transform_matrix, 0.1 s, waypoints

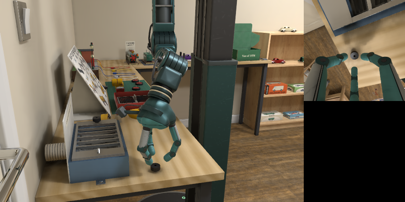R 152 377 47, 0 0 -100, -70 -72 -1, 40, tips 0 -29 152, 24 14 152, -24 14 152. Base. Camera 238 1001 401, -11 -95 -30, -99 12 0
matrix: 0.718 -0.696 0.004 0.152 -0.696 -0.718 0.005 0.377 0.000 -0.006 -1.000 0.047; gripper: 0.040; thumb: 0.000 -0.029 0.152; index: 0.024 0.014 0.152; middle: -0.024 0.014 0.152
base: 0.000 0.000 0.000

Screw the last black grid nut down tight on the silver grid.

matrix: 0.714 -0.700 -0.001 0.154 -0.700 -0.714 0.008 0.379 -0.006 -0.005 -1.000 0.018; gripper: 0.041; thumb: 0.000 -0.028 0.152; index: 0.025 0.015 0.152; middle: -0.024 0.014 0.153
base: 0.000 0.000 0.001
